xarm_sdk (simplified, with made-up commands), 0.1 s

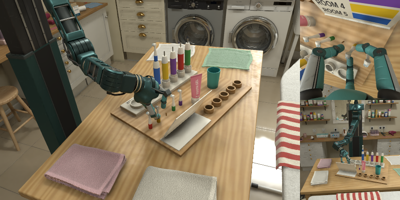R 577 -180 73, 21 32 -93, -64 -67 -37, 33, tips 0 -25 152, 22 12 152, -21 12 153. Base. Camera 840 -862 635, -32 75 -58, 94 34 -8
arm.set_servo_cartesian([576.5, -180.0, 72.5, -158.1, 3.7, -42.4])
arm.set_gripper_position(189)
arm.move_thumb(0.0, -24.6, 152.4)
arm.move_index(21.6, 12.4, 152.3)
arm.move_middle(-21.4, 12.3, 152.5)
base.move(0.0, 0.0, 0.0)

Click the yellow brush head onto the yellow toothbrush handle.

arm.set_servo_cartesian([576.6, -180.1, 55.4, -158.1, 3.6, -42.4])
arm.move_thumb(0.0, -24.7, 152.4)
arm.move_index(21.4, 12.9, 152.3)
arm.move_middle(-21.7, 12.0, 152.5)
base.move(-0.2, 0.0, 0.0)
